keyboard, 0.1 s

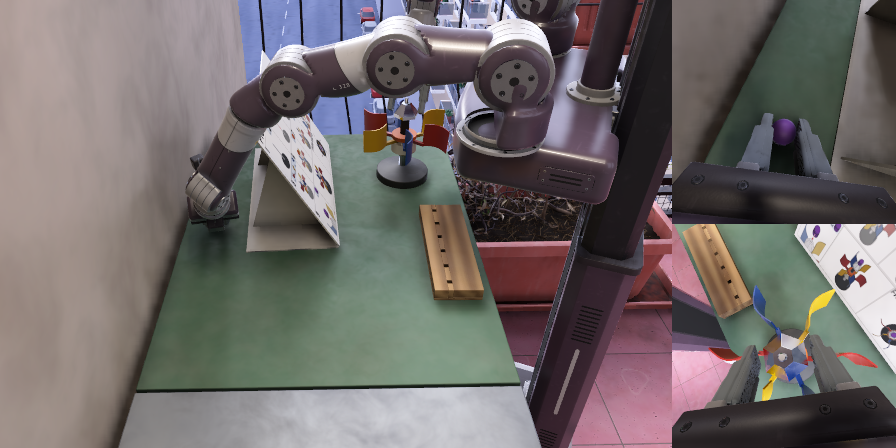R 151 599 1216, -16 85 -51, -95 0 31, 58. L -266 756 1011, -14 76 63, 98 0 22, 27. Base. Camera 781, -1 61 79, 100 1 0

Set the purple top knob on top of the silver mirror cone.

R> d3 r9 w3 L> d1 r21 w1 x6
